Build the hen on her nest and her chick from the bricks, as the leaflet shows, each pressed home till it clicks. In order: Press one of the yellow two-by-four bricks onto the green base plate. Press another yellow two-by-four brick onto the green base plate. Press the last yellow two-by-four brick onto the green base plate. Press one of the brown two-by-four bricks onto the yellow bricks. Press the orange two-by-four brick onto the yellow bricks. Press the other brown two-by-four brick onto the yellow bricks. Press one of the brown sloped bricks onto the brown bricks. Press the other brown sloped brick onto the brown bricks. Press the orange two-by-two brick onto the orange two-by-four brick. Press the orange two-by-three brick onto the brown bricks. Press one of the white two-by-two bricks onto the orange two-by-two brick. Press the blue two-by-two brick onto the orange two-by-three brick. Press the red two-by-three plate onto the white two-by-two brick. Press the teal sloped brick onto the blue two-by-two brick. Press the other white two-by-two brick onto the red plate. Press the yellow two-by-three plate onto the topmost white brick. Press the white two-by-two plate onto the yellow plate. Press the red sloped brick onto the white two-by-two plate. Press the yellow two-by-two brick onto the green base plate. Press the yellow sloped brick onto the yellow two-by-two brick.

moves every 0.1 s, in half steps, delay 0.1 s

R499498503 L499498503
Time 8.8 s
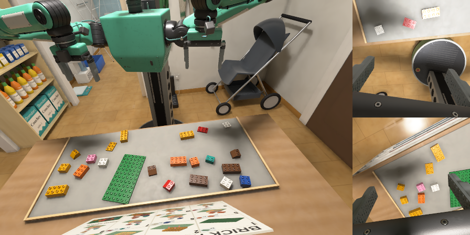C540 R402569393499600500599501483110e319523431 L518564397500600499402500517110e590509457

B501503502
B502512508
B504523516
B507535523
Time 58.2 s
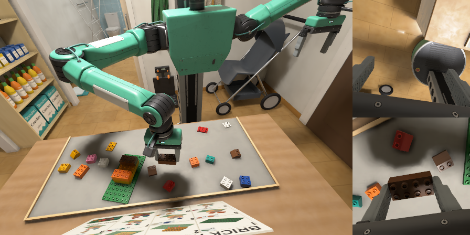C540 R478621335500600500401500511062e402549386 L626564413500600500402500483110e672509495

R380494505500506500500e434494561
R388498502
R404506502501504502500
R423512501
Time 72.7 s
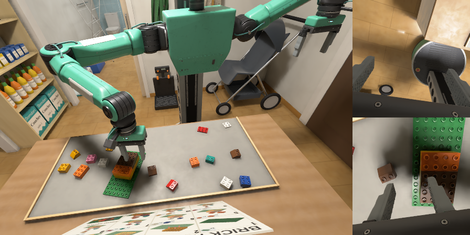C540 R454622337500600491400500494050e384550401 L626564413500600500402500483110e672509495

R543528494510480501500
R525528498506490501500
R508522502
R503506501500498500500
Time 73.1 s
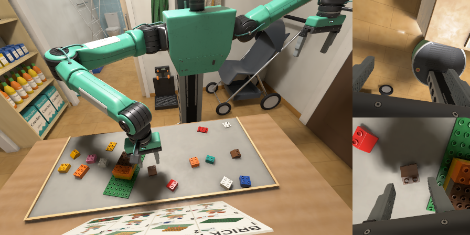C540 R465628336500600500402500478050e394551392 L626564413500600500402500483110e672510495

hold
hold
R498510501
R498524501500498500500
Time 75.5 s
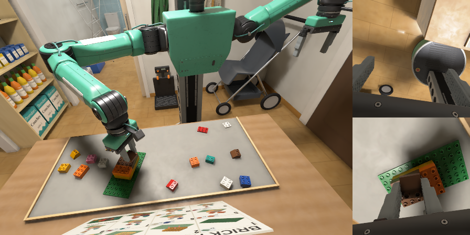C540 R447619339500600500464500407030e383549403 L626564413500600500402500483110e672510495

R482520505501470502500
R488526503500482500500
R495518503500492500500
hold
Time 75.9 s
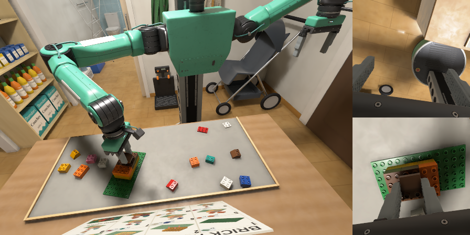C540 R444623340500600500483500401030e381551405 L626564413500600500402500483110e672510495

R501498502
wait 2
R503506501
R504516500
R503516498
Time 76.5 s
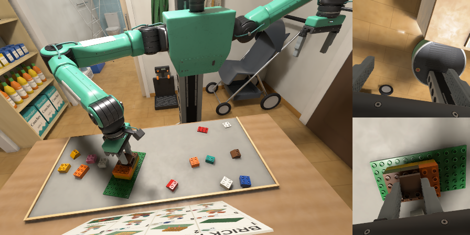C540 R444624339500600500483500401030e381551405 L626564413500600500402500483110e672510495

R500510500
R497504502
R494502506
R499502506
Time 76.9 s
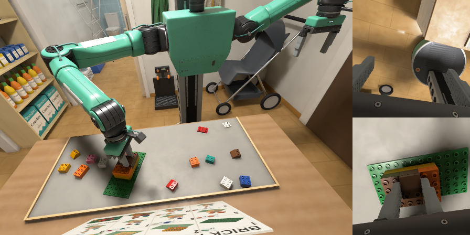C540 R444626339500600500483500401030e381552405 L626564413500600500402500483110e672510495

R505502504
R502502503e504494495
R495502503
R497512502
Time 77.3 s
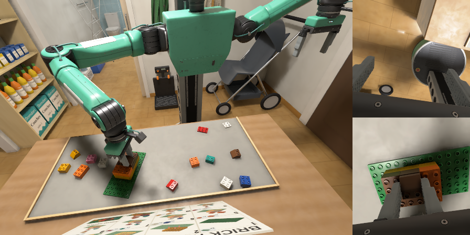C540 R444626339500600500483500401030e381552405 L626564413500600500402500483110e672510495

R498522501
R498520501
R498518501
hold
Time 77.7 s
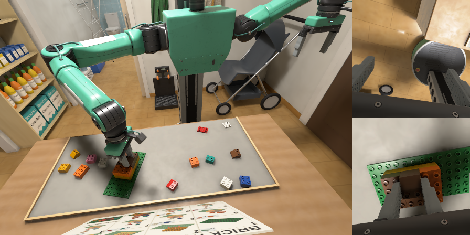C540 R444627339500600500483500401030e382552404 L626564414500600499402500483110e672509495

hold
R498510501
R498502501500500500512
R498500501
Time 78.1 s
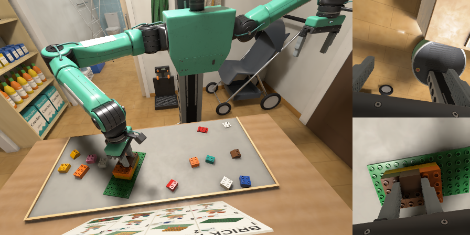C540 R444627339500600501483501401032e382552404 L626565414500600500402500483110e672509495

hold
R500494504497500499500
R500492504
R502476503
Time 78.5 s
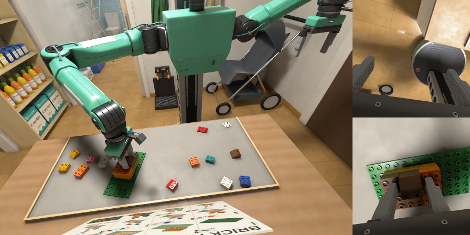C540 R444628339500600500483500401042e382552404 L626564413500600500402500483110e672510495

R511460502500498500508
R544458505500496500500
R580468511500494500500
R610480513500492500500e552484444
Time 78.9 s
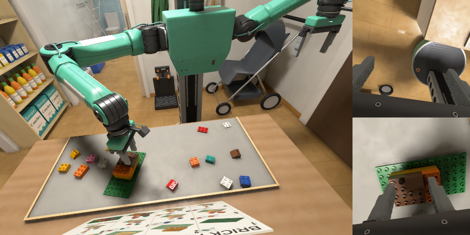C540 R450621340500600500485500401050e382550404 L626564414501600500402500483110e672510495

R623490515500492500500
R627496517500492500500
R626502520500492500500
R627504517500492500500e590498433
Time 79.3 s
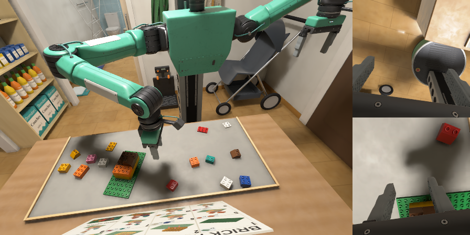C540 R476619343500600500491500400050e395548391 L626564413500600500402500483110e672510495

R627506517500492500500e594496438
R627508517502490499500e603500442
R627510517501490497500
R626512515499492498500
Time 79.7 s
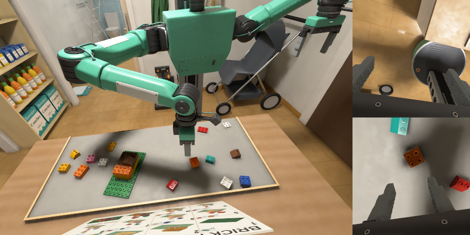C540 R500620346499600500496500400050e415547378 L626564413500600500402500483110e672510495

R624514516499492498500
R619516517500492500500
R614516516499492498500
R600518515499492498500
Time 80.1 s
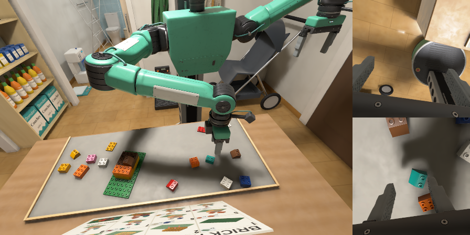C540 R526624348499600501503501400050e438550369 L626564413500600500402500483110e672510495

R583518511499494498500
R560520509499496498500
R542518507499496498500
R521512503
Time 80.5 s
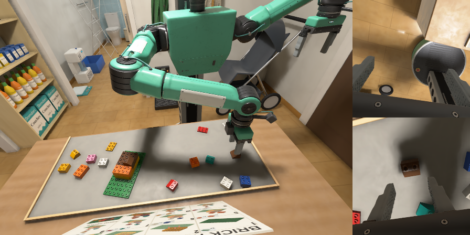C540 R546629351500600500507500400050e456554367 L626564413500600500402500483110e672510495

hold
hold
hold
hold
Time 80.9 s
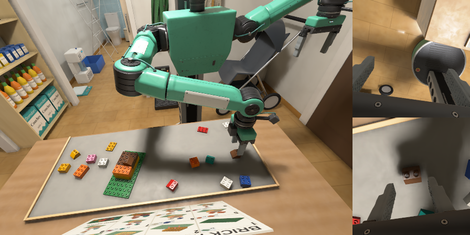C540 R548630351500600500508500400050e458555367 L626564413500600500402500483110e672510495

hold
R496498500
hold
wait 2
R498510501500502500500
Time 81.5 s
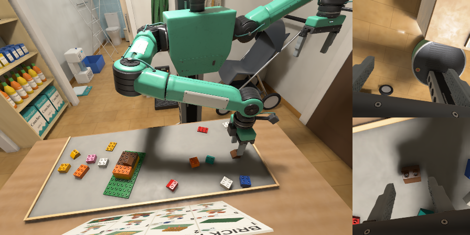C540 R547630351500600500508500400050e458555367 L626564413500600500402500483110e672510495

R500522500
R500534500500502500500e510516501
R498536501e510516501
R497528502
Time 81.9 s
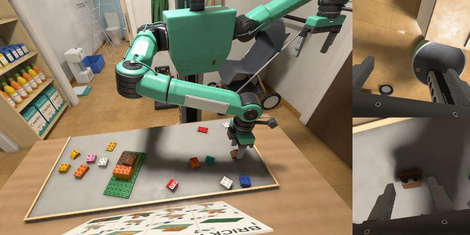C540 R548634351500600500507500400050e459557367 L626564413500600500402500483110e672509495

R497518502500500500468
hold
hold
hold
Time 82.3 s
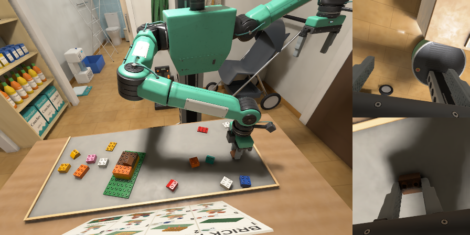C540 R548638351500600500507500400030e460559367 L626564413500600500402500483110e672509495

R498494501
R497476502
R489456502
R458450498500502500500
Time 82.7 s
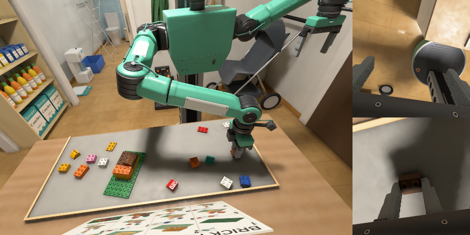C540 R547635351500600500507500400030e459558367 L626564413500600500402500483110e672509495

R421456495500504500500
R392462490500506500500
R378466490500508500500
R373468490500508500500
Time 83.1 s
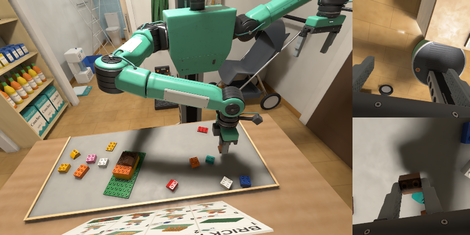C540 R530627349500600500503500400030e445553368 L626564413500600500402500483110e672509495

R373470490500508500500e391480533
R371476491501508502500e395478540
R371476491501508502500
R370478490501506502500
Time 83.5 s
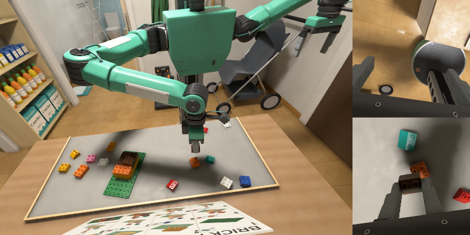C540 R504621347500600500498500400030e420548375 L626564414500600499402500483110e672510495

R370480490500506500500
R370482490500508500500
R371484491500508500500
R371486491501508502500e424496567
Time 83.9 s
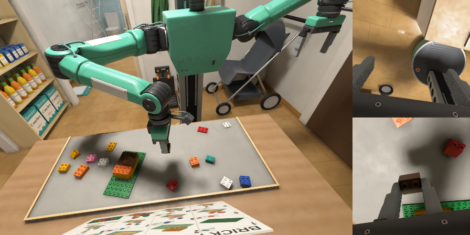C540 R476617344500600500492500400030e399547388 L626564413500600500402500483110e672510495

R371488491501508502500e433496566
R378492490500508500500
R386496492500506500500
R401504494499506503500
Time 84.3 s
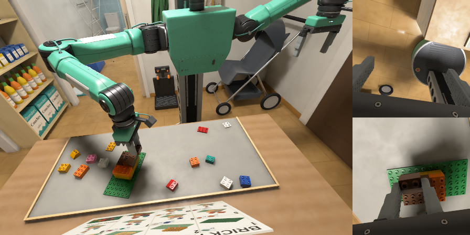C540 R450615342501600500487500401030e383548403 L626564413500600500402500483110e672509495

R421508495499504503500
R447516495500504500500
R470522498
R488516500
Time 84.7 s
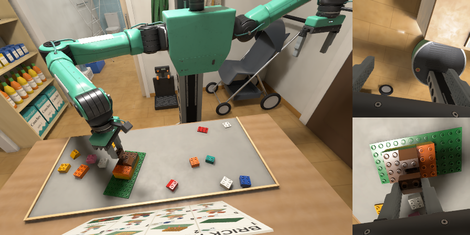C540 R435618341500600500484500401030e377550411 L626564413500600500402500483110e672510495

R497504502498500501500
hold
R501498502
hold
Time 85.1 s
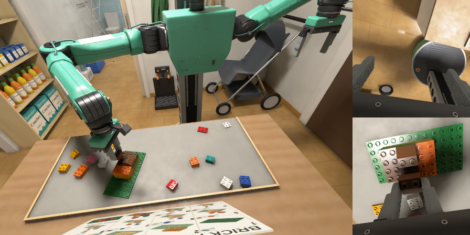C540 R434620341500600500484500401030e376551412 L626564413500600500402500483110e672509495

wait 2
R502498503
hold
R501498502
hold
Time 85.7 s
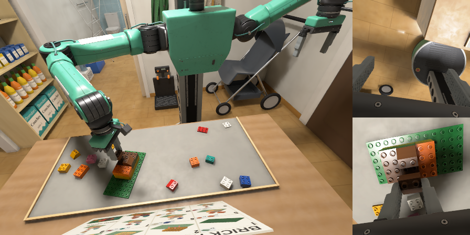C540 R435620341500600500484500401030e376551412 L626564413500600500402500483110e672509495

hold
R502512499
R503524498
R503528501
R503524501
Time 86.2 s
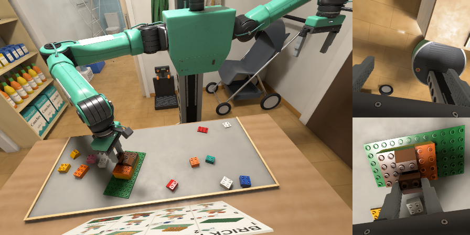C540 R435623341500600500484500401030e377551411 L626564413500600500402500483110e672509495

R503518501
R504512502
R504504507e504496495
R504504510e502494499
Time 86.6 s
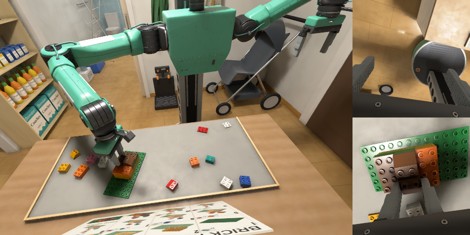C540 R436626341500600500484500401030e377552410 L626564414500600499402500483110e672509495

R501504502
R501500497
R502500499
R502502506
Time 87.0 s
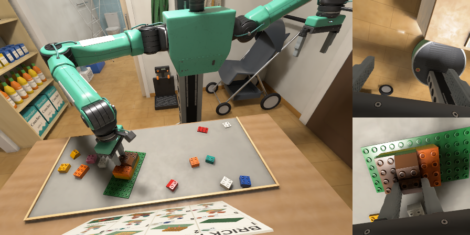C540 R436627341500600500484500401030e378552410 L626564414500600499402500483110e672510495

R500512504
R499522503
R499522503
hold
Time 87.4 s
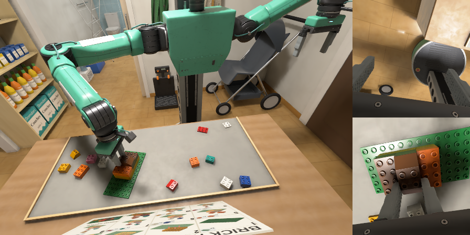C540 R436627341500600500483500401030e378552410 L626564414500600499402500483110e672510495

hold
hold
R499510503
R499502503500500500512
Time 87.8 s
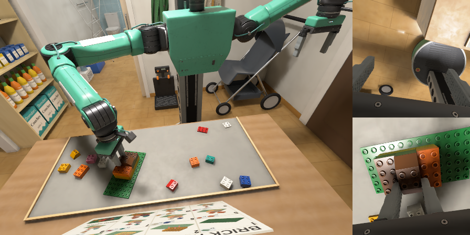C540 R436627341500600500483500401030e378552409 L626564414500600499402500483110e672510495

R499500503
hold
hold
R499492503
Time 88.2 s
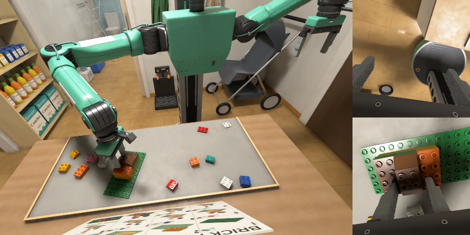C540 R436628341500600500484500401042e378552410 L626564413500600500402500483110e672510495

R501478502
R508460502500504500508
R537454503500518500500
R570460503502532499500
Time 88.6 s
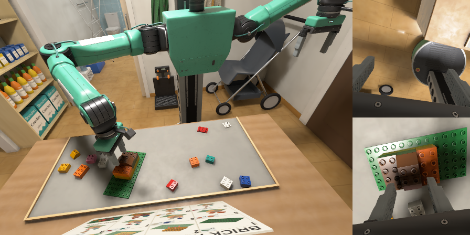C540 R437622341500600500481500402050e377551410 L626564413500600500402500483110e672510495

R600474505502546499500e545486443
R615486506500554500500e557486433
R622496506500558500500e565488431
R623502507502558499500e570492432
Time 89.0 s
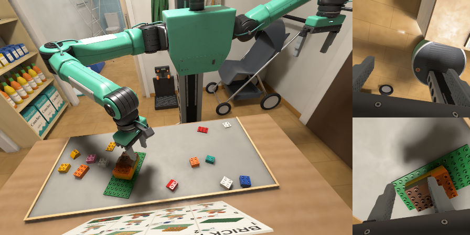C540 R459618341500600500448500414050e386548400 L626564413500600500402500483110e672509495

R620506507502558499500
R619512505500558500500
R615518506499556498500
R608522505499552498500
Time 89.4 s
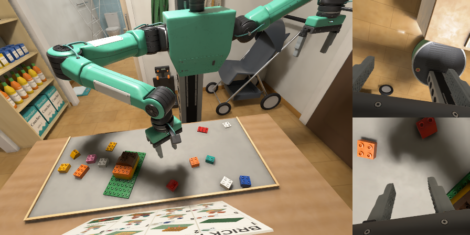C540 R481619342499600501421500439050e402547386 L626564413500600500402500483110e672510495

R591526506500544500500
R574530505500536500500
R552532503499526498500
R530530502499516498500
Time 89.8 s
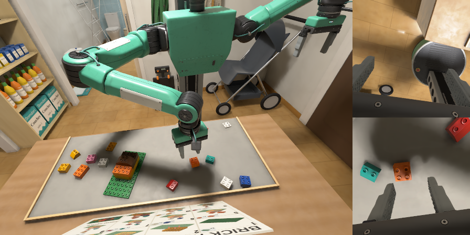C540 R503626343499600500404499471050e418550376 L626564413500600500402500483110e672510495

R511518502
hold
R498498501
hold
hold
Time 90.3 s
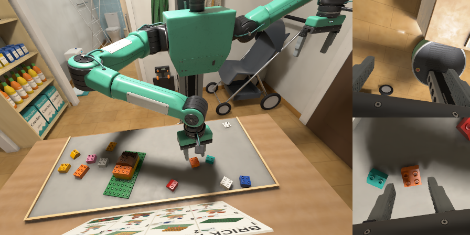C540 R506629343500600500403500475050e421553375 L626564414500600500402500483110e672510495

hold
R497500502
R494500502
Re500494500
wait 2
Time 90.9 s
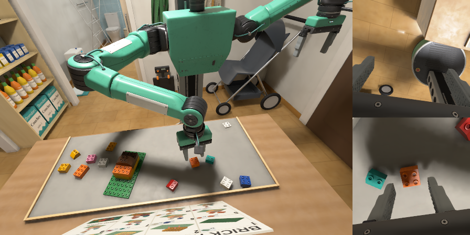C540 R505630343500600500403500475050e421552375 L626564413500600500402500483110e672510495

hold
R499510503
R501522502
R499534503
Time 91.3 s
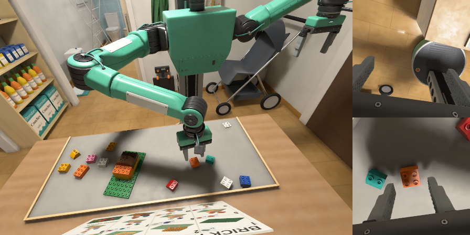C540 R505630343500600500403500475050e421552375 L626564413500600500402500483110e672510495

R498536501
R498528501
R498516501500500500468
R498506501
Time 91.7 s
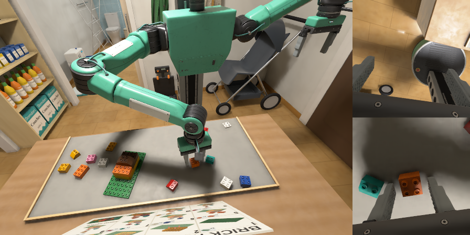C540 R506637343500600500403500475050e422556374 L626564413500600500402500483110e672510495

hold
hold
R498494501
R498476501
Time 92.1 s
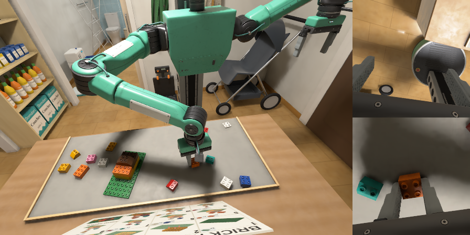C540 R506639343499600500403500475030e423556374 L626564413500600500402500483110e672510495

R491456501
R465446496499506498500
R432446493500512500500
R403450485502516499500
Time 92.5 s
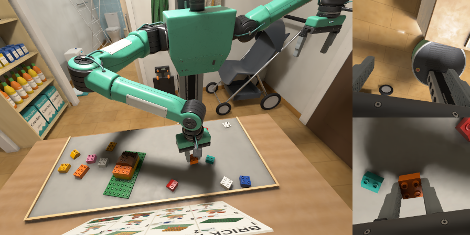C540 R503631342500600500403500476030e419553376 L626565413500600500402500483110e672510495

R388454483502520499500e420478546
R378458480500522500500e422476552
R379464482498520501500
R378470483501520502500
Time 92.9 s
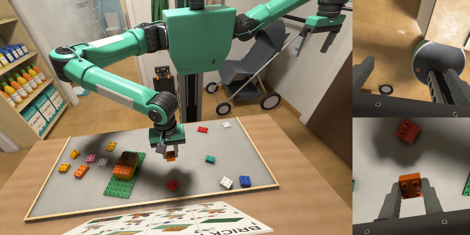C540 R481621339500600500400500490030e402548385 L626564413500600499402500483110e672509495

R378470480500522500500
R382480482500522500500
R391486484500520500500e457498544
R408496485501516502500
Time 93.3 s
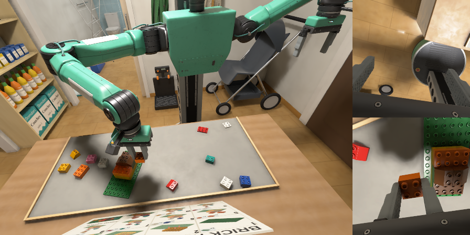C540 R455616334501600500400501506030e388548397 L626564413500600500402500483110e672510495

R426506488499512503500
R451520493498508501500
R475522497
R491516501500502500500
